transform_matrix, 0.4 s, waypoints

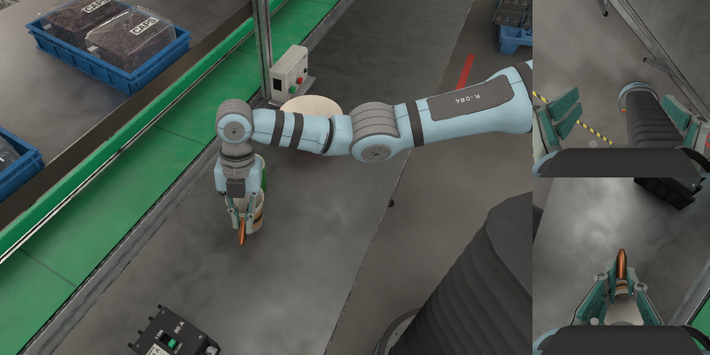R 550 -332 140, 12 20 -97, 94 -33 4, 15. L 552 212 179, 0 0 -100, 0 -100 0, 120. Camera 561 79 746, -11 -64 -76, -96 26 -8
right matrix: 0.317 0.942 0.115 0.550 0.921 -0.334 0.202 -0.332 0.229 0.042 -0.973 0.140; gripper: 0.015
left matrix: 1.000 0.000 -0.001 0.552 0.000 -1.000 0.001 0.212 -0.001 -0.001 -1.000 0.179; gripper: 0.120

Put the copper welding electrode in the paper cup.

right matrix: -0.056 0.997 0.057 0.540 0.998 0.056 0.003 -0.385 0.000 0.057 -0.998 0.173; gripper: 0.010
left matrix: 1.000 0.000 0.000 0.552 0.000 -1.000 0.000 0.212 0.000 0.000 -1.000 0.179
